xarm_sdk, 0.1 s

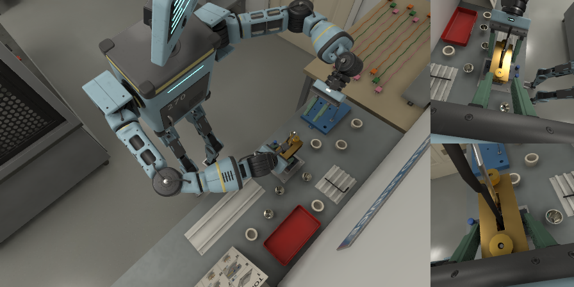R 525 126 128, 0 74 -67, 100 -1 0, 70. L 525 258 259, 0 -73 -69, -100 0 0, 31. Base. Camera 726 -322 1086, -40 27 -88, 68 72 -9
right.set_servo_cartesian([524.5, 125.6, 127.5, -179.8, -48.1, 89.5])
right.set_gripper_position(543)
left.set_servo_cartesian([525.0, 257.7, 259.0, -180.0, -46.6, -90.0])
left.set_gripper_position(239)
base.move(0.0, 0.0, 0.0)

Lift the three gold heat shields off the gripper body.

right.set_servo_cartesian([523.8, 130.6, 118.9, -179.6, -52.0, 89.3])
left.set_servo_cartesian([524.7, 272.6, 279.2, -179.7, -51.2, -90.2])
base.move(0.1, 0.1, 0.0)
